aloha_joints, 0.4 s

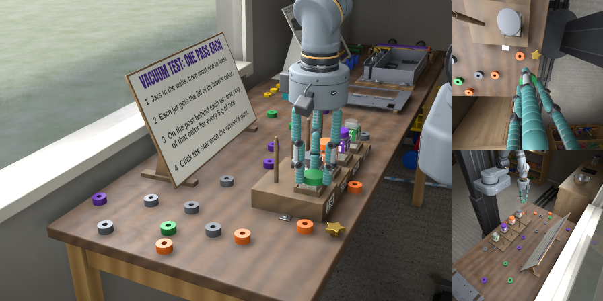R joints -84 95 23 135 -4 25 25, 336 111 148, 1 1 -100, -69 -72 -2, 40. Torso joints 777. Base. Camera 71 939 590, 43 -80 -42, -89 -46 -4
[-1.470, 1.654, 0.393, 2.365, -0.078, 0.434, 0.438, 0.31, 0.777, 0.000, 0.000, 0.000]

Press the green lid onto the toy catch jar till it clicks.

[-1.225, 1.771, 0.367, 2.314, -0.125, 0.529, 0.074, 0.25, 0.777, 0.000, 0.000, 0.000]
